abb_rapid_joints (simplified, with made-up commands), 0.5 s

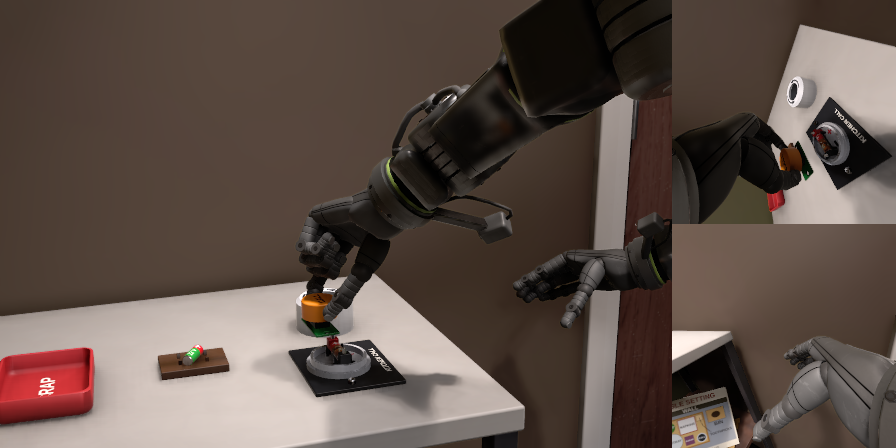R joints -32 3 -24 122 -46 -33 100, 382 -65 829, 60 53 -60, 73 -68 12, 81, tips 13 -10 103, 18 89 104, 3 90 105, -11 90 102, -24 88 86. L joints 97 69 -122 122 25 -47 35, 509 293 934, 34 42 -84, -77 63 0, 16, tips 13 -19 104, 12 -59 105, 5 -37 58, -9 -34 51, -18 -33 47. Torso joints 747. Base. Camera 174 963 1207, 42 -87 -26, -90 -43 -2
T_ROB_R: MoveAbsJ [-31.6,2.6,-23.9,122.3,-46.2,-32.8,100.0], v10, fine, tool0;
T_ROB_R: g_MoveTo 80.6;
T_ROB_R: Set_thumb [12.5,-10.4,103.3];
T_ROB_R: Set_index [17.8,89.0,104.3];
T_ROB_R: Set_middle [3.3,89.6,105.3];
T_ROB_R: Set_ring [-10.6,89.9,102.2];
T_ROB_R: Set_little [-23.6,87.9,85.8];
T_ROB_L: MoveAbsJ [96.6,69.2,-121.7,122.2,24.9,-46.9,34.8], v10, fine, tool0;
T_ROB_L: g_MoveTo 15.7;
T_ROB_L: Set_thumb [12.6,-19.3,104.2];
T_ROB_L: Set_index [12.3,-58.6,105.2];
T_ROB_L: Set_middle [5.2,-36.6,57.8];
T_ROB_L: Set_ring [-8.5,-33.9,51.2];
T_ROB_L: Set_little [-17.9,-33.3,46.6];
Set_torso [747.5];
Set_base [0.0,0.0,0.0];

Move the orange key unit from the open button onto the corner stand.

T_ROB_R: MoveAbsJ [-31.6,2.6,-23.9,122.3,-46.1,-32.8,100.1], v10, fine, tool0;
T_ROB_L: MoveAbsJ [92.2,68.4,-121.9,107.6,23.7,-38.9,36.9], v200, fine, tool0;
T_ROB_L: g_MoveTo 0.9;
T_ROB_L: Set_thumb [14.0,-32.2,101.2];
T_ROB_L: Set_index [13.8,-46.6,102.5];
T_ROB_L: Set_middle [5.2,-36.6,54.1];
T_ROB_L: Set_ring [-8.5,-34.9,48.7];
T_ROB_L: Set_little [-18.0,-34.3,44.1];
Set_base [0.0,-0.1,0.0];
